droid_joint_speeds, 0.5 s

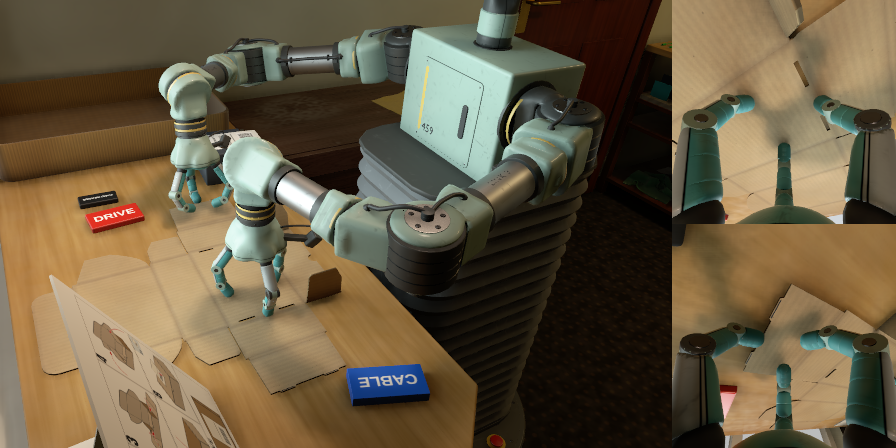R joints 73 46 -72 99 -127 107 106, 508 -221 857, 0 21 -98, -1 98 21, 43, tips 0 -32 135, 25 14 133, -25 14 132. L joints 83 22 -85 94 -133 112 126, 505 67 857, 0 -1 -100, -1 100 -1, 76, tips 0 46 147, 40 -23 147, -40 -23 146. Torso joints 302. Base. Camera 773 751 1482, -43 -71 -55, -88 48 6

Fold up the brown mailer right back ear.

[-0.02, 0.02, 0.15, -0.02, 0.19, -0.04, -0.03, 0.81, 0.000, 0.007, -0.005, 0.000, 0.000, 0.000, 0.000, 0.000, 0.000, 0.00, 0.00, 0.00, 0.00, 0.00, 0.00, 0.00, 0.45, 0.000, 0.001, -0.003, 0.000, 0.000, 0.000, 0.000, 0.000, 0.000, 0.000, 0.000, 0.000, 0.000]
